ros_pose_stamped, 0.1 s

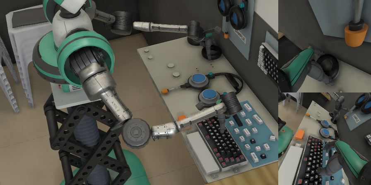R 464 -367 86, -1 0 -100, 34 94 0, 68, tips 15 5 124, 24 89 126, 6 88 125, -10 40 66, -22 39 60. L 653 143 19, 21 -14 -97, -57 -82 -1, 95, tips 15 8 124, 24 -102 125, 6 -102 125, -10 -40 64, -21 -39 57. Base. Camera -58 -1369 1249, 16 73 -66, 95 -29 -9
right_pose: {position: {x: 0.4637, y: -0.3667, z: 0.0863}, orientation: {x: -0.171, y: -0.985, z: -0.001, w: 0.003}}
right_gripper: {position: 0.0681}
right_thumb: {thumb_x: 0.0146, thumb_y: 0.0054, thumb_z: 0.1241}
right_index: {index_x: 0.0238, index_y: 0.0886, index_z: 0.1256}
right_middle: {middle_x: 0.0064, middle_y: 0.0885, middle_z: 0.1253}
right_ring: {ring_x: -0.0101, ring_y: 0.0402, ring_z: 0.0661}
right_little: {little_x: -0.0217, little_y: 0.0392, little_z: 0.0597}
left_pose: {position: {x: 0.6529, y: 0.1433, z: 0.0193}, orientation: {x: 0.947, y: -0.294, z: 0.123, w: 0.035}}
left_gripper: {position: 0.0947}
left_thumb: {thumb_x: 0.0155, thumb_y: 0.0078, thumb_z: 0.1243}
left_index: {index_x: 0.0240, index_y: -0.1022, index_z: 0.1253}
left_middle: {middle_x: 0.0061, middle_y: -0.1017, middle_z: 0.1253}
left_ring: {ring_x: -0.0099, ring_y: -0.0402, ring_z: 0.0636}
left_little: {little_x: -0.0213, little_y: -0.0393, little_z: 0.0575}
base: {forward: 0.0000, left: 0.0000, turn_left: 0.000}

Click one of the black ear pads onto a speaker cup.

right_gripper: {position: 0.0679}
right_thumb: {thumb_x: 0.0144, thumb_y: 0.0052, thumb_z: 0.1241}
right_index: {index_x: 0.0235, index_y: 0.0887, index_z: 0.1249}
right_middle: {middle_x: 0.0063, middle_y: 0.0886, middle_z: 0.1253}
right_ring: {ring_x: -0.0103, ring_y: 0.0398, ring_z: 0.0657}
right_little: {little_x: -0.0214, little_y: 0.0392, little_z: 0.0598}
left_pose: {position: {x: 0.6530, y: 0.1432, z: 0.0191}, orientation: {x: 0.947, y: -0.294, z: 0.123, w: 0.035}}
left_gripper: {position: 0.0788}
left_thumb: {thumb_x: 0.0153, thumb_y: -0.0053, thumb_z: 0.1264}
left_index: {index_x: 0.0231, index_y: -0.0932, index_z: 0.1273}
left_middle: {middle_x: 0.0061, middle_y: -0.0947, middle_z: 0.1263}
left_ring: {ring_x: -0.0099, ring_y: -0.0412, ring_z: 0.0621}
left_little: {little_x: -0.0212, little_y: -0.0393, little_z: 0.0559}
base: {forward: 0.0001, left: -0.0001, turn_left: 0.000}
